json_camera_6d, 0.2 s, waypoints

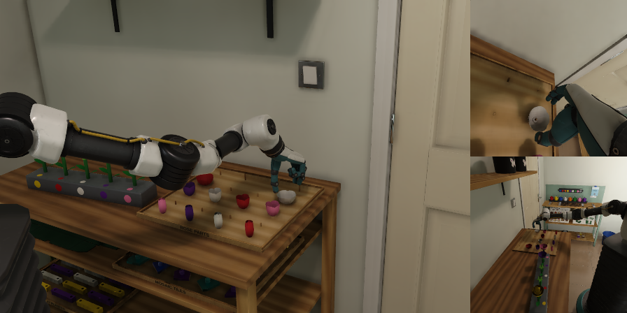R 150 80 1477, 5 93 36, 79 -26 55, 68, tips 15 5 125, 24 88 126, 6 88 125, -10 40 66, -22 39 60. Base. Camera 693, -5 -93 -37
{"arm": {"position": [0.150, 0.080, 1.477], "rotation": [-0.608, -0.259, 0.750, 0.792, -0.261, 0.552], "gripper": 0.068, "thumb": [0.015, 0.005, 0.125], "index": [0.024, 0.088, 0.126], "middle": [0.006, 0.088, 0.125], "ring": [-0.010, 0.040, 0.066], "little": [-0.022, 0.039, 0.060]}, "base": [0.000, 0.000, 0.000]}

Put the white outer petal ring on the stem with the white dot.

{"arm": {"position": [0.151, 0.094, 1.483], "rotation": [-0.608, -0.259, 0.750, 0.792, -0.261, 0.552], "gripper": 0.069, "thumb": [0.015, 0.004, 0.125], "index": [0.024, 0.088, 0.126], "middle": [0.006, 0.089, 0.125], "ring": [-0.010, 0.040, 0.066], "little": [-0.022, 0.039, 0.060]}, "base": [-0.001, 0.000, 0.000]}
